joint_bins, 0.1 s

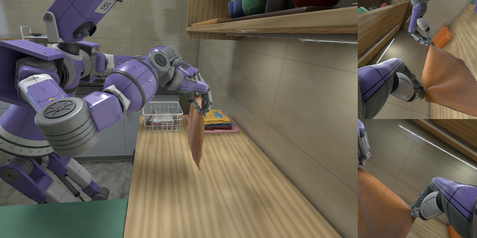R joints 99 56 -60 120 46 -70 57, 572 -158 288, 32 13 -94, 94 10 34, 0, tips 18 40 125, 22 52 126, 8 53 126, -13 47 121. L joints 105 45 -68 110 63 -51 -2, 582 47 292, 51 -6 -86, -39 87 -29, 0, tips 15 -38 126, 22 -53 127, 7 -51 126, -13 -47 122. Torso joints 428. Base. Camera 451 -825 528, 6 92 -38, 100 -5 4

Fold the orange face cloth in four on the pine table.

128 128 128 128 128 128 128 0 128 128 128 128 128 128 128 128 128 128 128 128 128 128 128 128 128 128 128 0 128 128 128 128 128 128 128 128 128 128 128 128 128 128 128 128
